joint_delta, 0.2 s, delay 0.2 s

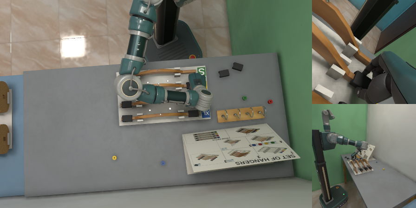R joints 74 43 -101 100 111 -79 -108, 373 -106 824, 0 1 -100, -93 36 0, 14, tips 15 26 124, 15 67 125, 6 45 63, -10 43 56, -22 42 51. Torso joints 710. Base. Camera 540 -372 2119, -12 5 -99, 44 90 -1

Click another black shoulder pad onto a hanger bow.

R493500499496495504495486t505543479i509458477m500500499r500500500l501500499 B500500500
